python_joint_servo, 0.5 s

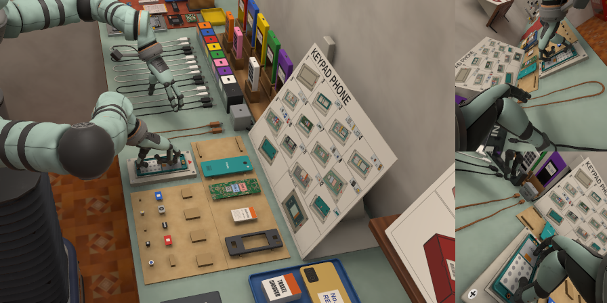R joints 116 68 -104 132 -151 83 -103, 499 -159 20, -3 -5 -100, 100 -4 -3, 30, tips 13 10 91, 13 69 91, 5 36 62. L joints 84 51 -52 108 96 -80 40, 546 36 72, 0 0 -100, -57 82 0, 81, tips 13 10 103, 18 -89 104, 3 -90 105. Torso joints 124. Base. Camera 396 -1106 922, 21 71 -67, 97 -25 4
right.servo_j([2.017, 1.186, -1.814, 2.296, -2.628, 1.456, -1.798])
right.gripper.move(0.030)
right.move_thumb(0.013, 0.010, 0.091)
right.move_index(0.013, 0.069, 0.091)
right.move_middle(0.005, 0.036, 0.062)
left.servo_j([1.472, 0.890, -0.913, 1.882, 1.677, -1.392, 0.703])
left.gripper.move(0.081)
left.move_thumb(0.013, 0.010, 0.103)
left.move_index(0.018, -0.089, 0.104)
left.move_middle(0.003, -0.090, 0.105)
torso.move(0.124)
base.move(0.000, 0.000, 0.000)

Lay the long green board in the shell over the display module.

right.servo_j([2.051, 1.235, -1.802, 2.313, -2.578, 1.452, -1.844])
right.move_thumb(0.012, 0.011, 0.091)
right.move_index(0.012, 0.068, 0.091)
